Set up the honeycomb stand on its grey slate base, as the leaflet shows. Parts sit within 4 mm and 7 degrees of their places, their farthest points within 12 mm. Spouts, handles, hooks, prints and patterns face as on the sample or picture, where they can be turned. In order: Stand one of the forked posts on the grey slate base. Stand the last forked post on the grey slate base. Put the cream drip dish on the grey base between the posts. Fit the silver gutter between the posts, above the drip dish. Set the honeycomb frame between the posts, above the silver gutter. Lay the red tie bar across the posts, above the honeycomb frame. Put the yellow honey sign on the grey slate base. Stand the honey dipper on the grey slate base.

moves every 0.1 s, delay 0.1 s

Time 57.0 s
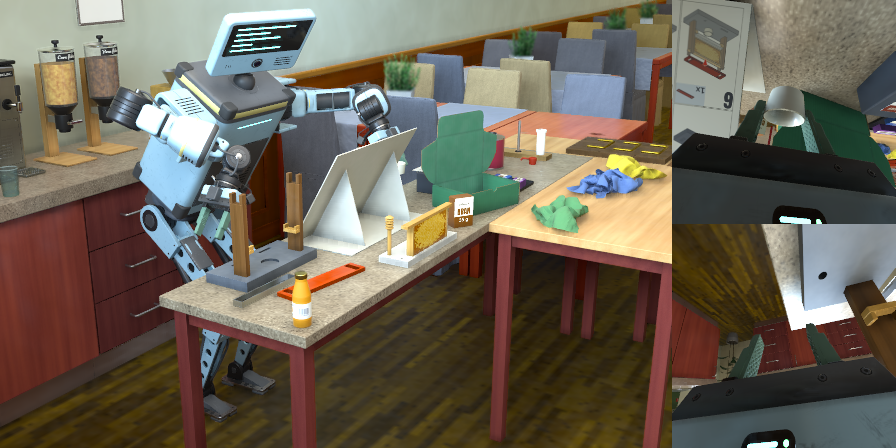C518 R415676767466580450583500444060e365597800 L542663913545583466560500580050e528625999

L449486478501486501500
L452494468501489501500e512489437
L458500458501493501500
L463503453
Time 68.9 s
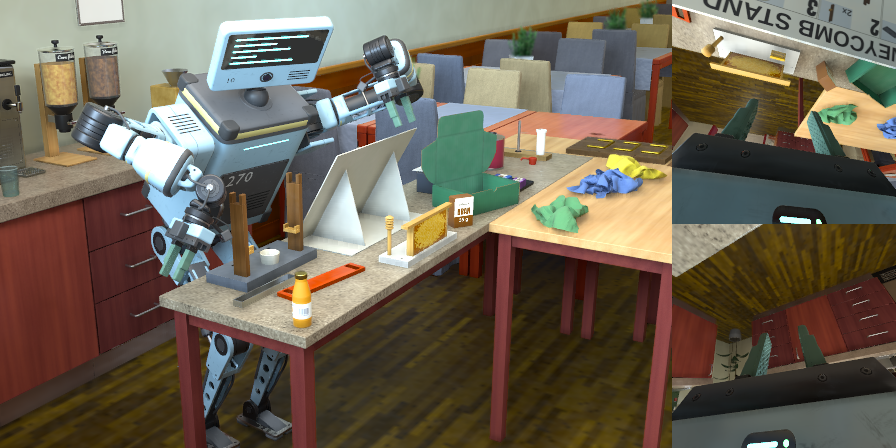C518 R405676695458580457571500430039e361597737 L549617840535591477556500583069e554602917

hold
hold
hold
hold
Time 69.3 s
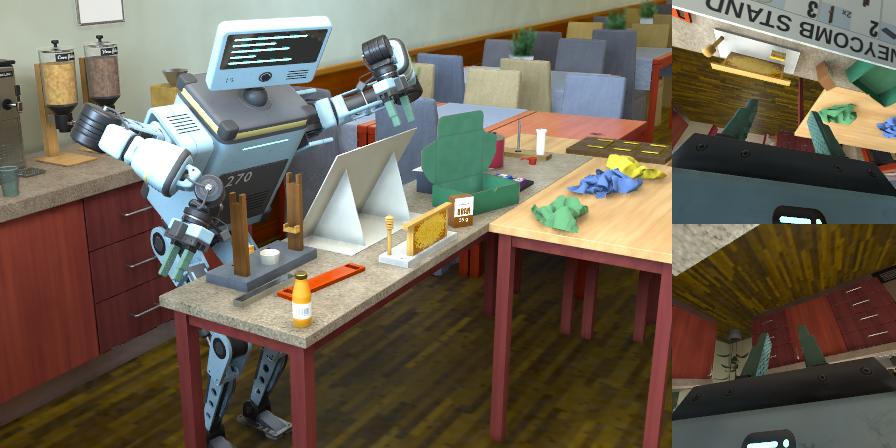C518 R404676695458580457572500430039e360597737 L548616840535591477556500583069e554602917

hold
R504500502503499497500
R511500507507498493500
R527498517513497488500
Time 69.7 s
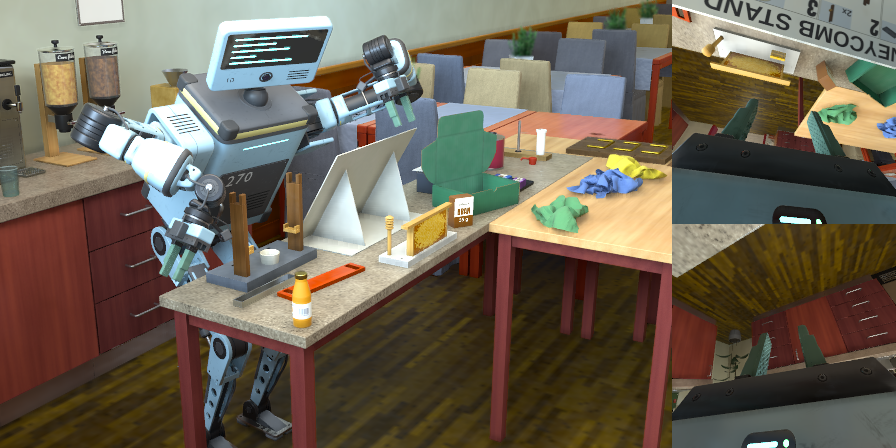C518 R406676696463584461572500431039e359597737 L548616840535591477556500583069e554602917

R544497527519496483500
R556496534522495481500
R561496538523494481500
R563499540524494481500
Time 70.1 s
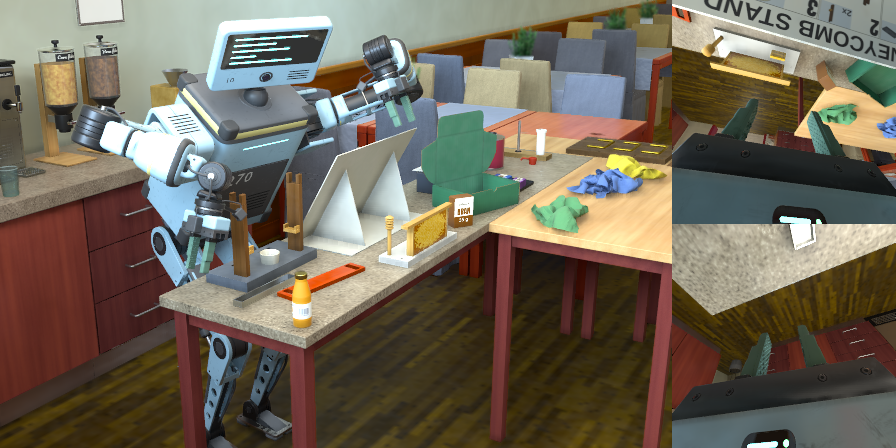C518 R428674710489599487577500436039e363597736 L548616840535591477556500583069e554602917

R561505540524495482500
R552516535521496484500
R539524529517497487500
R523525519512498491500
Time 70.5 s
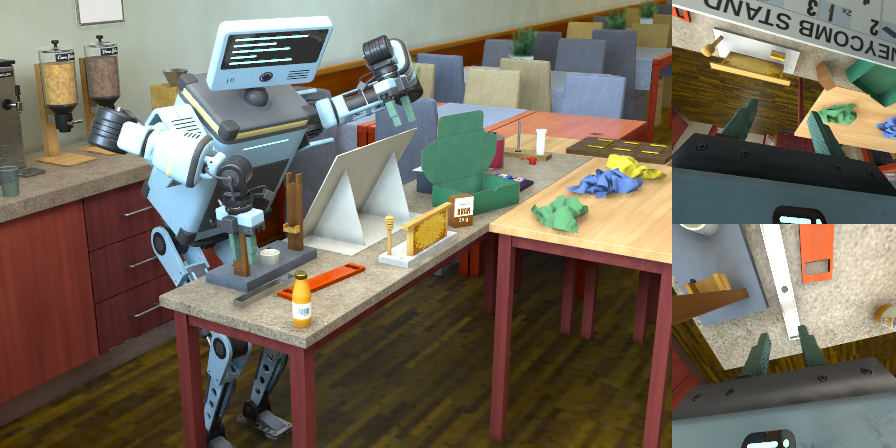C518 R449678723510598515581501441039e373600732 L549616840535591477556500583069e554602917

R511521511506498495500
R504512505
R501504501501500499500
hold
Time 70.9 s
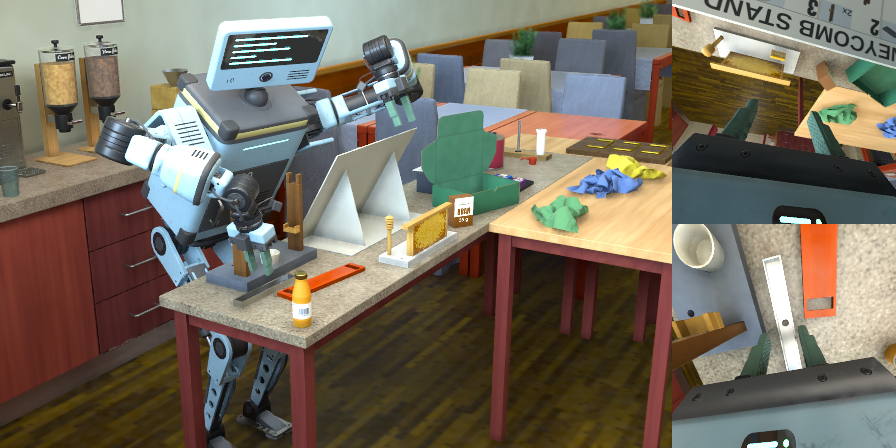C518 R453685727515596523582500443039e375603730 L548616840535591477556500583069e554602917

hold
R502508502
R504516504500501501500e508507497
R505524506
